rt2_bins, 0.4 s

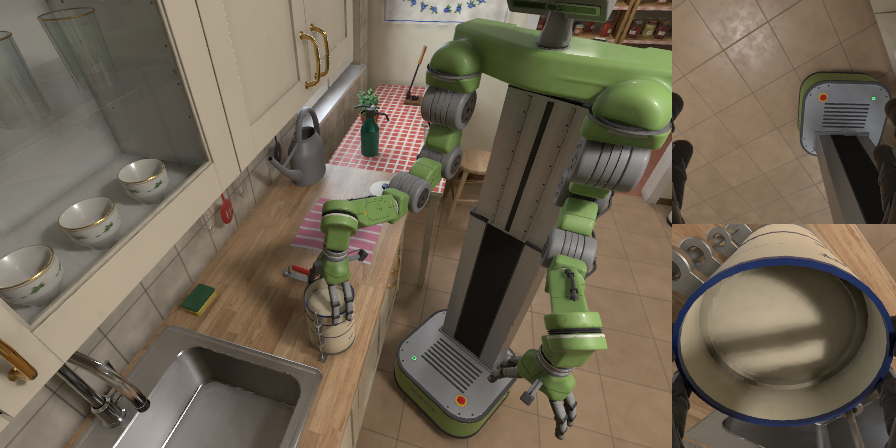R 579 -130 173, 17 -4 -98, 21 98 0, 126, tips 19 -75 146, 18 72 146, -18 70 147, -18 -73 147. L 414 330 136, 0 0 -100, 0 -100 0, 126, tips 18 74 147, 18 -74 147, -18 -74 147, -18 74 147. Base. Camera 910 357 940, -45 -60 -66, -77 64 -5

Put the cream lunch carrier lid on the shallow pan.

0 128 128 165 128 128 128 0 128 122 124 128 136 123 128 136 123 128 121 123 128 128 128 128 128 128 0 128 128 128 128 128 128 128 128 128 128 128 128 128 128 128
